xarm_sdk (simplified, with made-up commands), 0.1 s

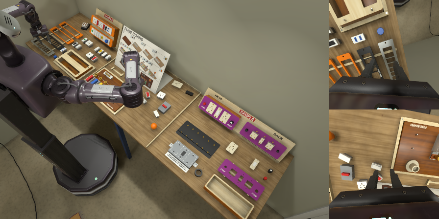R 413 -348 130, 0 1 -100, 0 100 1, 32. L 490 508 102, 0 0 -100, -81 59 0, 51. Base. Camera -258 -912 1270, 47 25 -85, 48 -88 0
right.set_servo_cartesian([412.9, -348.4, 129.8, 179.6, 0.2, -179.9])
right.set_gripper_position(247)
left.set_servo_cartesian([490.1, 508.4, 102.4, 180.0, 0.3, -126.1])
left.set_gripper_position(394)
base.move(0.0, 0.0, 0.0)

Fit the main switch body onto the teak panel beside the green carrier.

right.set_servo_cartesian([416.0, -341.4, 130.8, 180.0, 0.0, -179.9])
left.set_servo_cartesian([492.7, 514.7, 96.9, 180.0, -0.1, -126.1])
base.move(6.2, 41.1, -4.0)
